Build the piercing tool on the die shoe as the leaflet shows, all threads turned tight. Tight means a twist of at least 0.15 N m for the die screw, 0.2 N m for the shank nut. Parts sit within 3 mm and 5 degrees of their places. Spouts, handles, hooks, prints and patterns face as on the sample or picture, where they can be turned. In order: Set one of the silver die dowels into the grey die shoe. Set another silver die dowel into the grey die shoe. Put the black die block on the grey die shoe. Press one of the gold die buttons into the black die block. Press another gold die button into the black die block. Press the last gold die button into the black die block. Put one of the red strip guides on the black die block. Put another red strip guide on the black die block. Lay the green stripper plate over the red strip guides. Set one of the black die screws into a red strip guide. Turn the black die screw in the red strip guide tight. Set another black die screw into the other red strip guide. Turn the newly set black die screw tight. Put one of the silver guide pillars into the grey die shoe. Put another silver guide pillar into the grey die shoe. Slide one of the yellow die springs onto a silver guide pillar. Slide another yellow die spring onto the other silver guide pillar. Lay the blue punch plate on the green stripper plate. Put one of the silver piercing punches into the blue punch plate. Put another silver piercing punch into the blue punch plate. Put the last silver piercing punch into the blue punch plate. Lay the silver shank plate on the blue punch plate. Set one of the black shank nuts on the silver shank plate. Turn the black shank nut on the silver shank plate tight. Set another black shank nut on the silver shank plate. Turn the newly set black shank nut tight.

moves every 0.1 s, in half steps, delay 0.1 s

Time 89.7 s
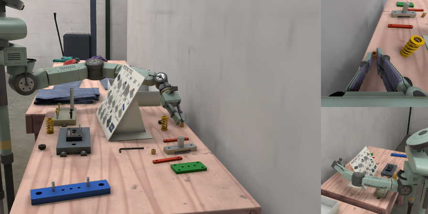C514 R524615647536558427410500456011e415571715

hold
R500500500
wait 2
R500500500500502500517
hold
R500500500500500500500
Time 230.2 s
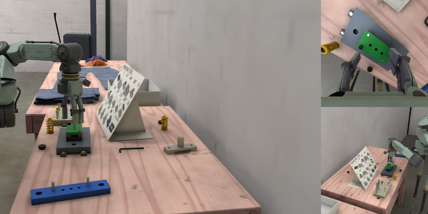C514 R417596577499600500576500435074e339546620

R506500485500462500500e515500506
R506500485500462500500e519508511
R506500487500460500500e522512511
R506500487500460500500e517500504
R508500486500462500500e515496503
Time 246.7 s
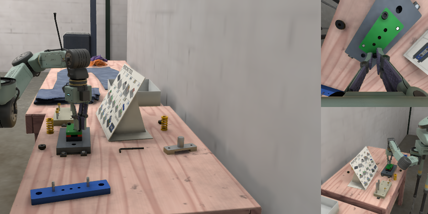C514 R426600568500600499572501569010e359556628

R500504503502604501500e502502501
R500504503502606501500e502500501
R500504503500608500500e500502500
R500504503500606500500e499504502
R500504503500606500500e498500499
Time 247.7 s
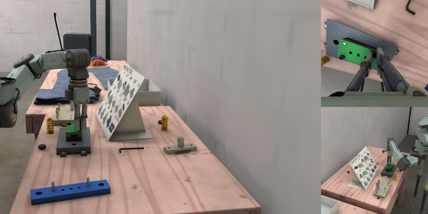C514 R426600569500600499545500411010e361558628

R502504501501604498500e509518504
R500504503500604500500e523540509
R500506503500594500500
R500506503500576500500e527544507
R500506503500544500500
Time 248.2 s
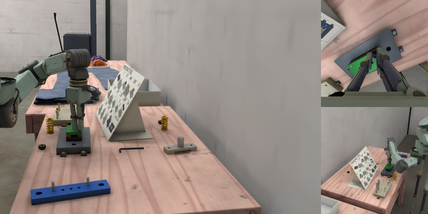C514 R426601569500600500461500408010e365565630

R500506503502518501500
hold
hold
R500500500500500500500
hold
hold
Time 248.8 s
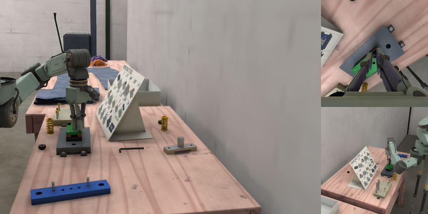C514 R426601568500600500449500414010e367568631

hold
R500502503500496500508
R500504503500488500500
R499506502500466500500
R500506500500444500500e477466494
R500504500500416500500
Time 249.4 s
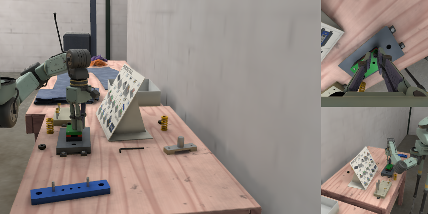C514 R426601569500600500459500409017e366567630

R500504500500398500500e463438483
R500504500500386500500
R502504501501384498500e464428472
R503504500501384498500e473448479
R504504501501384498500e486472488
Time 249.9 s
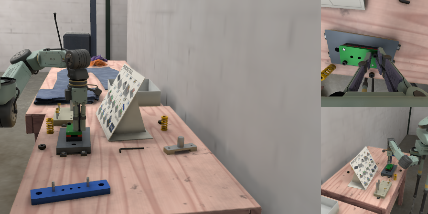C514 R425601569499600500543500410016e357551626

R503504502500384500500e495492497
R503502502500386500500e499502502
R502502504501384498500e500506503
R502504504501384498500e498500499
R502504504503384500500e498496499
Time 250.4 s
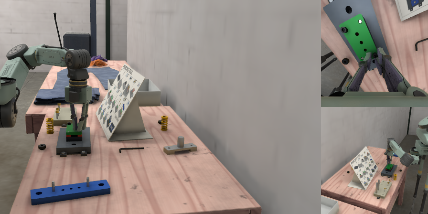C514 R426601568500600499599500490016e356548625

R502504504502386501500e502502501
R499504504502386501500e502502501
R499502504500384500500e498498499
R498502503502382501500e498496499
R499502502502386501500e502500501
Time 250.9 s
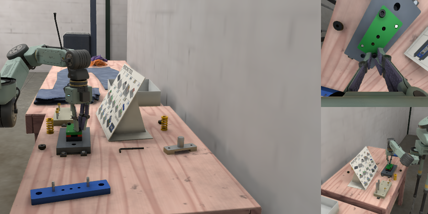C514 R426601568501600500561500579015e356548625

R499502502500384503500e503504502
R497502500500386500500e500500500
R497502500500386500500e498498499
R498502499500384500500e502502501
R498504499499386502500e503506502
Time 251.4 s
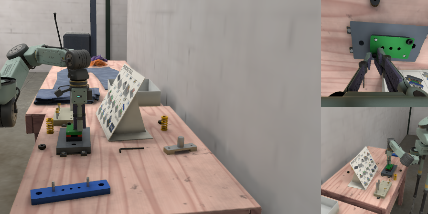C514 R426601569501600500475500597015e356548625

R500504500499386502500e502502501
R498502499499386502500e498498499
R498500499500386500500e502502501
R498500499500384500500e497494498
R498500499500388500490e495490497
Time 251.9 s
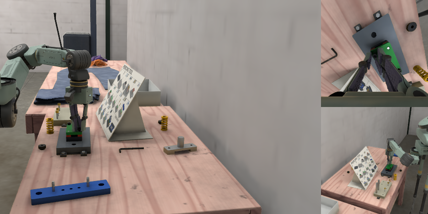C514 R426602569500600500402500520016e356548625

R500500500500400500500
R502500501500424500500
R502500501500466500500
R502500501500512500500
R502500501498558499496
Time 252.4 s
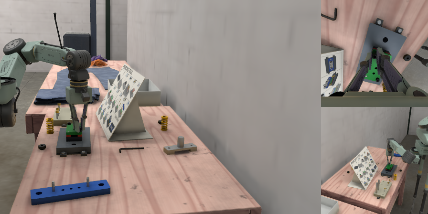C514 R426602569499600500414500449011e354542622

R500500500498592499500
R500500500501606498500
R500500500503610500500
R500500500500610500500e521536512
R500500500500608500500e509516504
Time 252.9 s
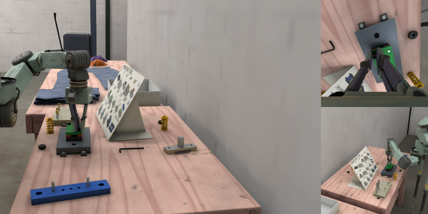C514 R426602568500600500402500522010e360557628

R500500500500610500500e502504501
R500500500500610500500e496496499
R500500500500610500500e492488497
R499500502500608500500e499504502
R499500502500610500500e499504502
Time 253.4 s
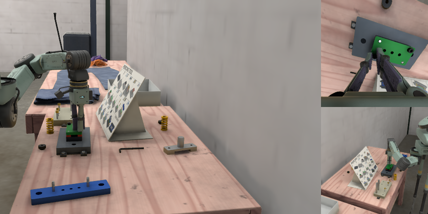C514 R426602568500600500463500593010e361558628

R499500502500608500500e496496499
R499500502500610500500e502504501
R499500502500610500500e499504502
R499500502500610500500e496496499
R500500503500608500500e493494500
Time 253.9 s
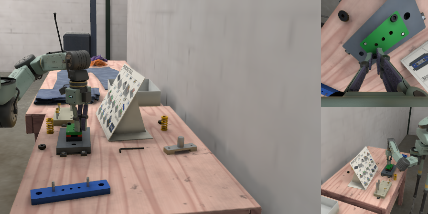C514 R426602568500600500556500583010e361559629

R500500503500608500500e497500500
R499500504500610500500e497502500
R500500503500610500500e499502502
R500500503500610500500e500500500
R500500503501610498500e500500500
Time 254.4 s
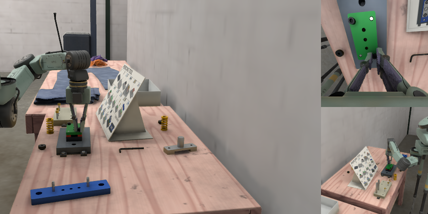C514 R426602568500600499600500501010e361559629

R500500503501610498500e500502500
R502500504500610500500e500500500
R502500504500608500500e500500500
R502500504500610500500e503500500
R500500503501608498500e498498499
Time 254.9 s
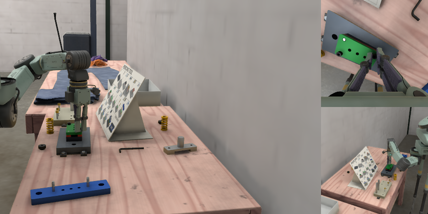C514 R426602568500600499557500417010e361559629

R502500501501610498500e500500500
R502500501501606498500e506508502
R502500501500596500500e514526508
R502500501500574500500
R502500501500544500500
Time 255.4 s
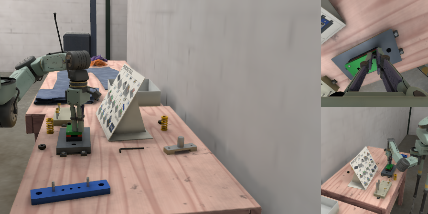C514 R426602569500600500467500406010e362561629

hold
hold
hold
R500500503501494498510
R500500503501488498508
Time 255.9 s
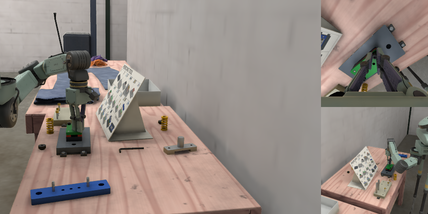C514 R426602569500600500449499414010e365565630

R502500501500466500500e486476495
R500500500500442500500
R498500499502416501500e472446487
R498500499500398500500e465436480
R500500500500386500500
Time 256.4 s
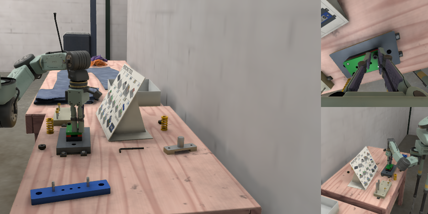C514 R426602569500600500495500400018e361558629

R499500502500388500500e479462485
R500498500500388500500e487476491
R500500500500386500500e492486494
R498500499500386500500e496498499
R498500499500386500500e500506503
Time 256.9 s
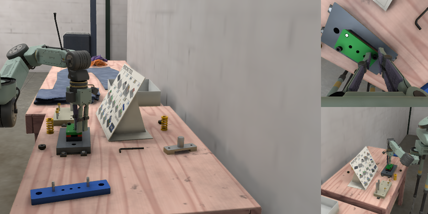C514 R426602569500600500582500443018e356548625

R500500500500386500500e499502502
R501500498500388500500e500498500
R501500498500388500500e502502501
R501498498500386500500e502502501
R500500500500386500500e500500500
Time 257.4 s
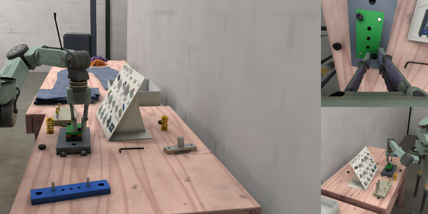C514 R426602568500600500592500539018e356548625

R500500500500384500500e498498499
R500500500500388500500e502504501
R500500500500388500500e502504501
R501500498500388500500e503498500
R501500498500386500500e501496498
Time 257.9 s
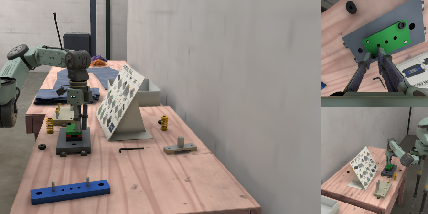C514 R426602568500600500515500599018e356549625

R500498500500384500500e503502500
R502500501500388500500e503506502
R502500501500386500500e502502501
R500500500500386500500e500500500
R500500500500388500500e500500500
